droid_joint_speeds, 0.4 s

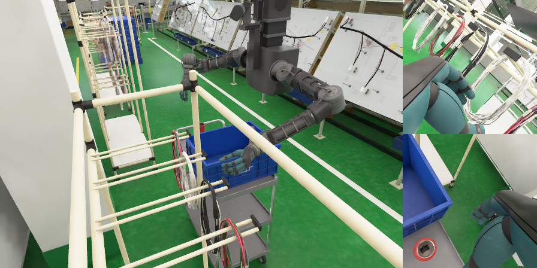R joints 54 54 -43 121 74 -97 28, 441 -207 1330, -32 -12 -94, 82 46 -34, 96, tips 15 -12 123, 21 106 124, 4 106 125, -13 107 122. L joints 39 90 -66 102 -34 -42 -156, 596 575 1334, 95 -24 -18, -27 -95 -15, 41, tips 15 -19 124, 21 -75 126, 4 -75 126, -12 -75 122. Torso joints 640. Base. Camera 981 1345 1972, -31 -81 -50, -92 39 -5

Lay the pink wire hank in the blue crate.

[0.00, 0.00, 0.00, 0.00, 0.00, 0.00, 0.00, 0.00, 0.000, 0.000, 0.000, 0.000, 0.000, 0.000, 0.000, 0.000, 0.000, 0.000, 0.000, 0.000, 0.08, -0.52, 0.03, -0.19, 0.13, -0.53, 0.01, 0.58, 0.000, 0.000, 0.000, 0.000, 0.000, 0.000, 0.000, 0.000, 0.000, 0.000, 0.000, 0.000, 0.000, 0.000, 0.000, 0.000]
